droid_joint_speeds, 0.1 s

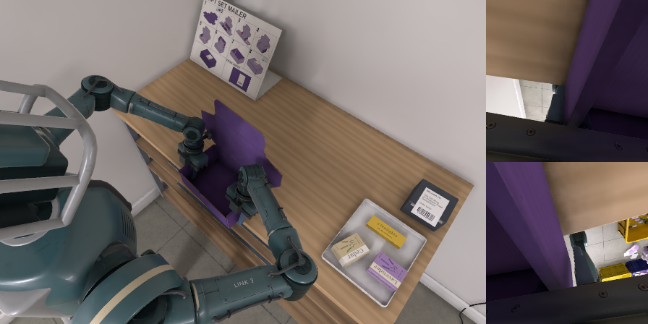R joints 67 31 -90 91 85 -86 63, 393 -116 873, -30 2 -95, -5 -100 0, 21. L joints 75 30 -103 88 92 -77 53, 408 128 862, -28 -1 -96, -7 -100 3, 9. Torso joints 471. Base. Camera 126 -406 1811, 39 38 -84, 68 -74 -2

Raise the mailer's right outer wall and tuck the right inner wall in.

[0.02, -0.09, 0.02, -0.01, 0.02, -0.04, 0.07, 0.99, 0.00, 0.00, 0.00, -0.01, 0.00, 0.00, -0.01, 1.00, 0.001, 0.000, 0.000, 0.00]
